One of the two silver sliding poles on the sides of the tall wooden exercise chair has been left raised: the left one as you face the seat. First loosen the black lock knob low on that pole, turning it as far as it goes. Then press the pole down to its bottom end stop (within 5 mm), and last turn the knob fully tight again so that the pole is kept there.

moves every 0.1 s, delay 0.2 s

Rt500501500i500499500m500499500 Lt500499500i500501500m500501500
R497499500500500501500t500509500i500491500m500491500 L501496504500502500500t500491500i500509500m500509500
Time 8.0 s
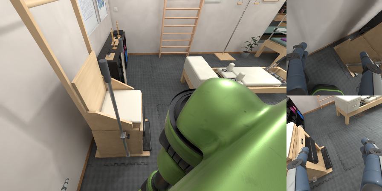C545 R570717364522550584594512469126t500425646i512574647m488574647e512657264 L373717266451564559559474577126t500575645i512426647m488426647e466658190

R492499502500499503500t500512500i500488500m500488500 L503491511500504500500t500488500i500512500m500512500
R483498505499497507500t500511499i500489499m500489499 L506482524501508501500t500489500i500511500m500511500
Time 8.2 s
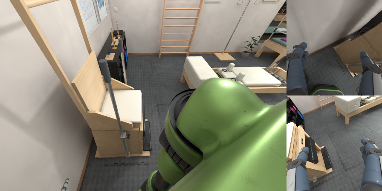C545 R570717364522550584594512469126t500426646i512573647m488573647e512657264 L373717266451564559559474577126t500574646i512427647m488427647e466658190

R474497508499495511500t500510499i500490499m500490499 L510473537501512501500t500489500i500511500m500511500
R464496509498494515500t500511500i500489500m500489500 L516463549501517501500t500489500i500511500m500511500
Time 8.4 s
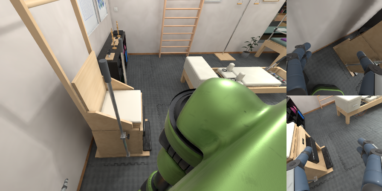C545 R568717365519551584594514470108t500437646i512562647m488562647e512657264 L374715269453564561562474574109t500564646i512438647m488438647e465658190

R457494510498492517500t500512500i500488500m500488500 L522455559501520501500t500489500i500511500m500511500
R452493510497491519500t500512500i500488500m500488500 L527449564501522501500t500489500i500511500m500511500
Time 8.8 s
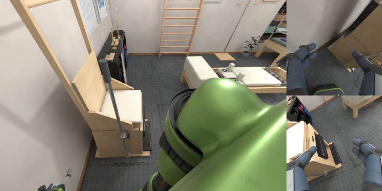C545 R557716368506555583593527475084t500449645i512550647m488550647e512657262 L379704284463563569574475563086t500552646i512449647m488449647e460659191

R448491507496490521500t500512500i500489500m500489500 L536443563501521502500t500499500i500500499m500500499
R449490506496490520500t500509499 L537443562501520503500t500490498i500508499m500508499
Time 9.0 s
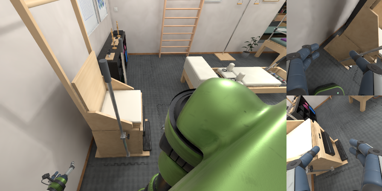C545 R548715369496557582590537479070t500456645i512543647m488543647e513657261 L384696295471562573581475554072t500545646i512456647m488456647e456659193

R449489506495490520500t500503500i500497500m500497500 L538442561501520503500t500496500i500504500m500504500
R449488505495490520500t500509499i500493499m500493499 L539441560501519504500t500495500i500505500m500505500
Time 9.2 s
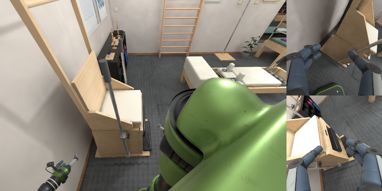C545 R540713371485558580587547482056t500463645i512536647m488536647e515657259 L390687305478562576587476544068t500543646i512458647m488458647e451659196

R449487505494490520500t500519495i500485497m500485497 L540439558501517504500t500490499i500508500m500508500
R449486504494489521500t500505499i500495499m500495499 L541439557501516504500t500479495i500516497m500516497
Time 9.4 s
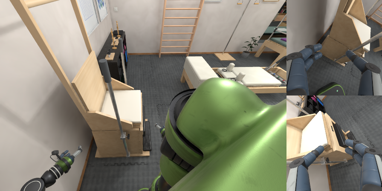C545 R531712372475558578582555485052t500466645i512534647m488534647e516657259 L396678315485561578591478535058t500538645i512462646m488462646e447659201

R450485504494489521500t500492502i500505501m500505501 L542438555501515505500t500502500i500499500m500499500
R450484504494489520500t500488503i500508502m500508502 L543438554501515505500i500495501m500495501
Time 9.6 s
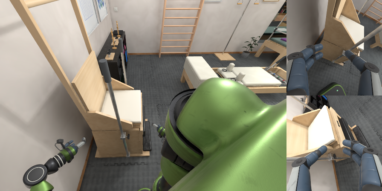C545 R523710373465557574576564487032t500477643i512526645m488526645e518657258 L402668325491561579595480526049t500532645i512466646m488466646e442658207

R450483503493490520500 L544438553501514506500
R450482502493490520500 L545437552501513506500
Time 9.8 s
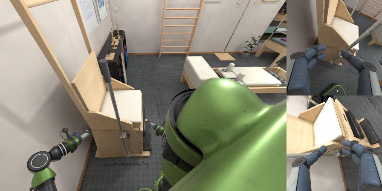C545 R514707373454555570569572489043t500470645i512530646m488530646e520657259 L409658334496560580597483518042t500529644i512470646m488470646e439656215

R450482501493490520500 L546437550501512506500
R450481501492489519500 L548436548501512506500i500499500m500499500
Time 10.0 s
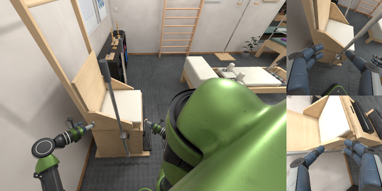C545 R504704374442551564559580490049t500466645i512532647m488532647e523658260 L418646345501560580599487509055t500537645i512465647m488465647e435652228

R450480501492489519500 L550436545501511507500
R452481499492489518500 L549438541501510507500
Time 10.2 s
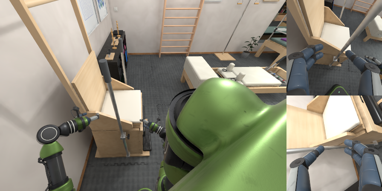C545 R498702374436548559553584489049t500466645i512532647m488532647e524658260 L423639351503560580599489504055t500537645i512465647m488465647e434649233

R456482498492490516500 L547442535501508507500
R464484497493492513500 L540451527501506505500
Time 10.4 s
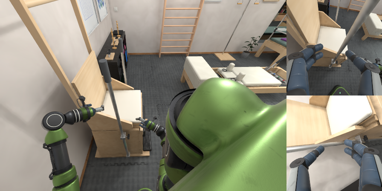C545 R489699374427544553545589488050t500466645i512533647m488533647e525658262 L431629358506560580600493498056t500537645i512464647m488464647e434644242

R472488496495494510500 L531461519501505504500
R482491496497496507500 L520474511
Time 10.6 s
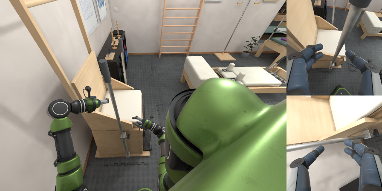C545 R482696374421540547538592486050t500466645i512533647m488533647e526658264 L439620364507560580600497493056t500537645i512464647m488464647e435639251

L510485504501502501500
R496497498
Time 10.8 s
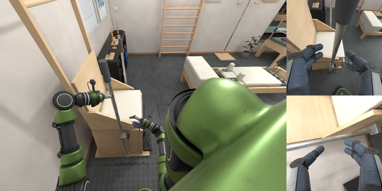C545 R477694373418536543533593485050t500466645i512533647m488533647e527659265 L443614367508560580600499491056t500537645i512464647m488464647e437634256

hold
hold
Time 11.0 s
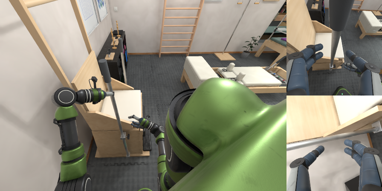C545 R476693373416535542532594484050t500466645i512533647m488533647e527659266 L445612368508559580599500490056t500537645i512464647m488464647e437633259

hold
hold
hold
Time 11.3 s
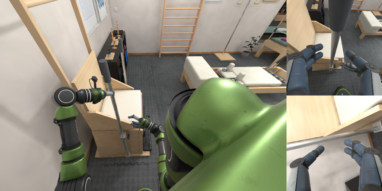C545 R476693373416535542531594484050t500466645i512533647m488533647e527659267 L445612368509559580599500489056t500537645i512464647m488464647e437632259

R500499498 L500499497
R500498497 L500499496
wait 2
